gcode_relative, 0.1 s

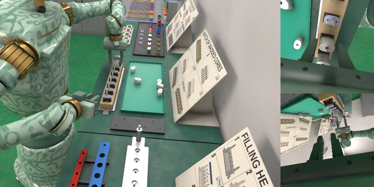R 359 -242 167, 26 91 -33, -96 28 1, 18. L 380 162 94, 0 0 -100, -100 3 0, 46. Base. Camera 540 -873 678, -2 80 -60, 100 6 5

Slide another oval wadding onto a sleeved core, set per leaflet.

T2 G91 G1 X-0.2 Y0.2 Z8.3
